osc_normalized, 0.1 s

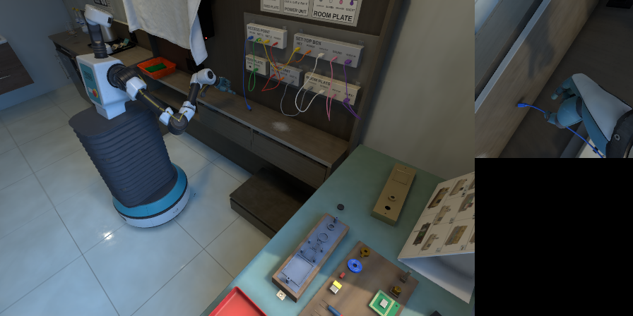R 544 -451 863, 52 -67 -53, 56 74 -38, 17, tips 15 25 125, 15 70 126, 7 43 74, -10 40 66, -21 39 60. Base. Camera -488 -1435 1643, 53 51 -68, 65 -76 -7

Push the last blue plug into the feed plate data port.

[-0.007, -0.017, -0.051, -0.020, 0.089, 0.164, 0.66, 0.000, 0.000, 0.000, 0.000, 0.000, 0.000, 0.000, 0.000, 0.000, 0.000, 0.000, 0.000, 0.000, 0.000, 0.000, 0.000, 0.000, 0.000]
